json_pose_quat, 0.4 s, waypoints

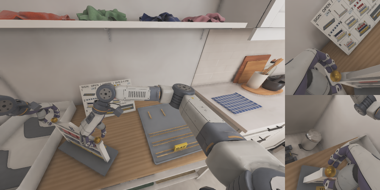R 423 69 239, 0 -1 -100, -41 91 -1, 34, tips 15 22 124, 24 71 125, 6 71 125, -10 40 65, -21 39 60. L 632 291 240, 0 1 -100, -94 34 0, 34, tips 15 -22 124, 24 -71 125, 6 -71 125, -10 -40 66, -21 -39 60. Base. Head -22 35. Camera 132 -32 643, 76 -30 -57, -37 -93 0
{"right": {"position": [0.423, 0.069, 0.239], "rotation": [0.001, -0.209, 0.978, -0.007], "gripper": 0.034, "thumb": [0.015, 0.022, 0.124], "index": [0.024, 0.071, 0.125], "middle": [0.006, 0.071, 0.125], "ring": [-0.010, 0.040, 0.065], "little": [-0.021, 0.039, 0.060]}, "left": {"position": [0.632, 0.291, 0.240], "rotation": [0.001, -0.574, 0.819, 0.003], "gripper": 0.034, "thumb": [0.015, -0.022, 0.124], "index": [0.024, -0.071, 0.125], "middle": [0.006, -0.071, 0.125], "ring": [-0.010, -0.040, 0.066], "little": [-0.021, -0.039, 0.060]}, "base": [0.000, 0.000, 0.000], "head": [-0.377, 0.612]}

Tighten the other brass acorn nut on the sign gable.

{"right": {"position": [0.423, 0.070, 0.239], "rotation": [0.003, -0.563, 0.827, -0.003], "gripper": 0.024, "thumb": [0.015, 0.027, 0.124], "index": [0.024, 0.066, 0.125], "middle": [0.006, 0.066, 0.125], "ring": [-0.010, 0.040, 0.066], "little": [-0.021, 0.039, 0.059]}, "left": {"position": [0.632, 0.291, 0.241], "rotation": [0.002, -0.843, 0.538, 0.001], "gripper": 0.025, "thumb": [0.015, -0.027, 0.124], "index": [0.024, -0.066, 0.125], "middle": [0.006, -0.067, 0.125]}, "base": [0.000, 0.000, 0.001]}
